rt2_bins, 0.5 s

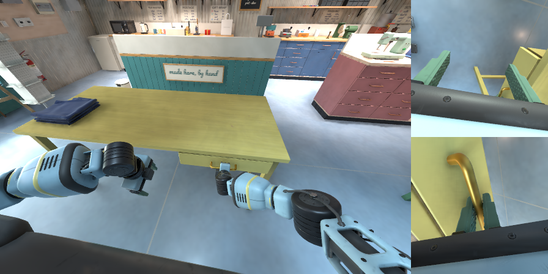R 637 -25 705, 81 -1 -59, -59 1 -81, 12. L 413 270 877, 25 -1 -97, 97 -1 25, 90. Base. Head 9 43. Camera 170 12 1368, 72 11 -68, 15 -99 0

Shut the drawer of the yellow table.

0 138 128 128 128 128 128 235 128 128 128 128 128 128 46 128 128 128 128 128
